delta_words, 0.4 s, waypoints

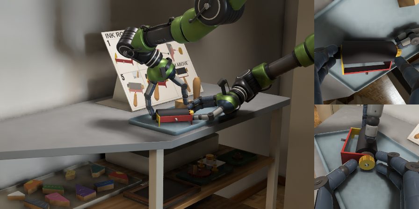R 122 443 1636, -94 29 -17, -24 -23 94, 30, tips 0 -24 145, 12 23 147, -12 23 147. L 40 412 1619, 22 97 4, 96 -23 19, 98, tips 0 57 146, 12 -56 148, -12 -60 147. Base. Camera 473, 0 25 97, 100 -1 0

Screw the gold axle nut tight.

R right 0 open 1t500499500i500501500m500500500 L down 1 near 1 tipright 1 open 1t500500500i500498499m500503499 B500500500
